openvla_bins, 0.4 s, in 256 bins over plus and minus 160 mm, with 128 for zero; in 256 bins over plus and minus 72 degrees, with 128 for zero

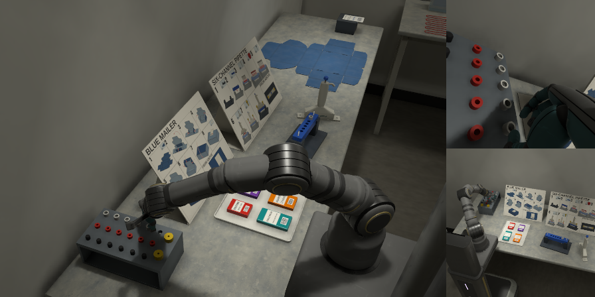R -203 207 1142, -1 78 63, -43 -57 70, 12, tips 15 22 91, 14 57 92, 5 37 62. Base. Camera 991, 2 -78 -63

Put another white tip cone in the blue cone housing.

128 137 136 129 128 128 38 128 128 128 128 128 128 128 128 128 128 128 128
